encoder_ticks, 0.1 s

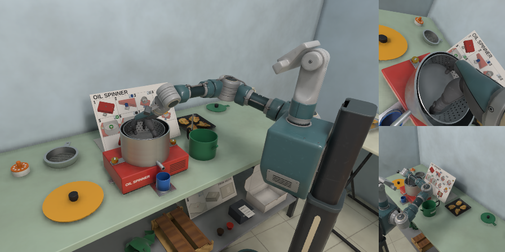R joints 100 1 -87 80 64 -83 73, 571 190 960, 0 0 -100, 99 14 0, 96, tips 13 -16 121, 23 123 116, 4 99 125, -14 123 114, -31 82 111. Torso joints 566. Base. Camera -85 820 1488, 50 -73 -46, -80 -59 6
3189,2056,1056,2963,2781,1099,2879,96,13,-16,121,23,123,116,4,99,125,-14,123,114,-31,82,111,566,0,0,2048

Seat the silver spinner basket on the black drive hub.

3187,2057,1060,2955,2788,1100,2870,96,16,-32,114,25,131,109,4,99,125,-17,133,107,-31,81,111,566,0,0,2048
